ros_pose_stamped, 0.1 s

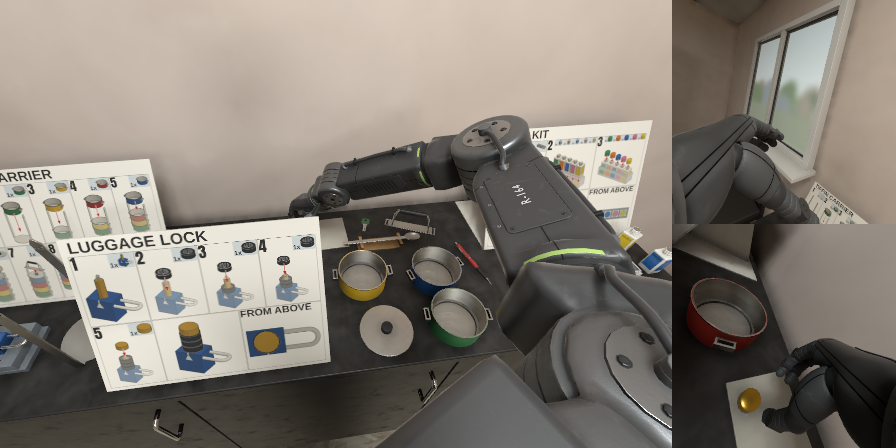R 619 -260 68, -1 0 -100, 96 30 -1, 37, tips 12 14 104, 21 64 105, 5 64 105, -8 34 56, -18 33 50. L 339 359 638, 80 -39 -46, -57 -75 -34, 81, tips 13 10 103, 18 -89 104, 3 -89 105, -11 -90 102, -24 -88 86. Base. Head -32 46. Camera 121 -42 635, 59 -37 -72, -53 -85 0
right_pose: {position: {x: 0.6190, y: -0.2600, z: 0.0682}, orientation: {x: -0.594, y: -0.805, z: 0.003, w: 0.002}}
right_gripper: {position: 0.0373}
right_thumb: {thumb_x: 0.0122, thumb_y: 0.0144, thumb_z: 0.1044}
right_index: {index_x: 0.0205, index_y: 0.0641, index_z: 0.1051}
right_middle: {middle_x: 0.0050, middle_y: 0.0644, middle_z: 0.1051}
right_ring: {ring_x: -0.0081, ring_y: 0.0337, ring_z: 0.0557}
right_little: {little_x: -0.0177, little_y: 0.0329, little_z: 0.0499}
left_pose: {position: {x: 0.3389, y: 0.3590, z: 0.6380}, orientation: {x: 0.778, y: -0.353, z: 0.519, w: 0.018}}
left_gripper: {position: 0.0806}
left_thumb: {thumb_x: 0.0126, thumb_y: 0.0103, thumb_z: 0.1033}
left_index: {index_x: 0.0178, index_y: -0.0890, index_z: 0.1043}
left_middle: {middle_x: 0.0033, middle_y: -0.0895, middle_z: 0.1053}
left_ring: {ring_x: -0.0106, ring_y: -0.0901, ring_z: 0.1021}
left_little: {little_x: -0.0236, little_y: -0.0879, little_z: 0.0857}
base: {forward: 0.0000, left: 0.0000, turn_left: 0.000}
head: {pan: -0.558, tilt: 0.804}

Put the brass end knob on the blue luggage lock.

right_pose: {position: {x: 0.6157, y: -0.2521, z: 0.0425}, orientation: {x: -0.562, y: -0.827, z: -0.001, w: -0.002}}
right_gripper: {position: 0.0374}
right_thumb: {thumb_x: 0.0124, thumb_y: 0.0137, thumb_z: 0.1044}
right_index: {index_x: 0.0204, index_y: 0.0637, index_z: 0.1051}
right_ring: {ring_x: -0.0081, ring_y: 0.0342, ring_z: 0.0549}
right_little: {little_x: -0.0175, little_y: 0.0329, little_z: 0.0499}
left_pose: {position: {x: 0.3389, y: 0.3593, z: 0.6379}, orientation: {x: 0.778, y: -0.353, z: 0.519, w: 0.018}}
head: {pan: -0.556, tilt: 0.804}
